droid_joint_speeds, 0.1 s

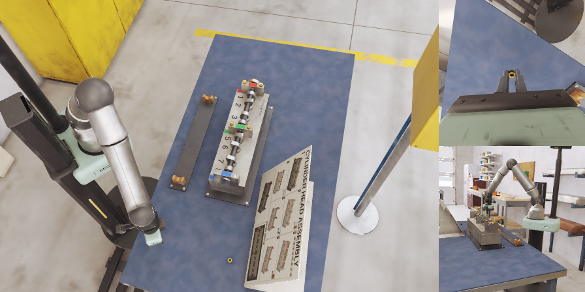R joints 74 34 -20 115 19 34 -91, 36 -464 58, 0 -1 -100, 28 96 -1, 12. Torso joints 575. Base. Camera 64 -971 1347, 23 46 -86, 83 -55 -7

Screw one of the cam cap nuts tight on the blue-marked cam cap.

[-0.22, -0.34, 0.28, 0.02, -0.46, 0.20, -0.65, 1.00, 0.000, 0.000, 0.000, 0.00]
